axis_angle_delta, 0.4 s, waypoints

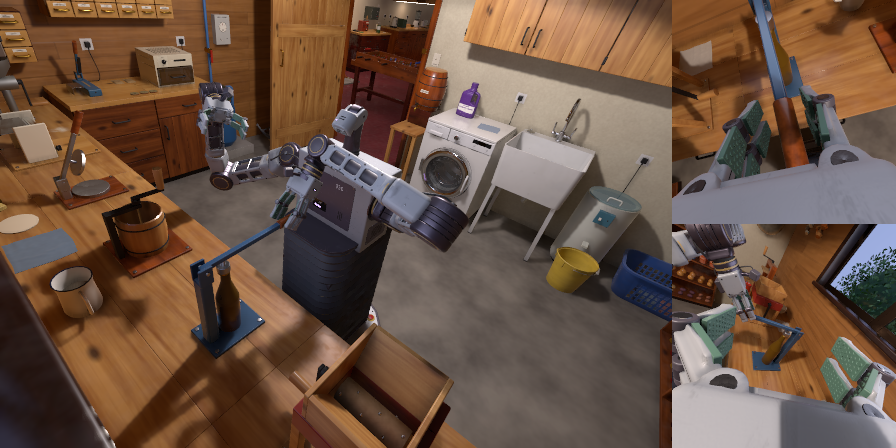R 359 -251 477, 39 90 -19, 91 -34 23, 112. L 381 51 314, 62 -1 -79, -1 -100 0, 50. Camera 948 634 908, -66 -46 -59, -64 76 12

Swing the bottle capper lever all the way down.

right position: 0.0 0.0 0.0
left position: -0.8 -0.1 1.7; rotation: 0.75 0.66 -0.08 0.1; gripper: 6.0
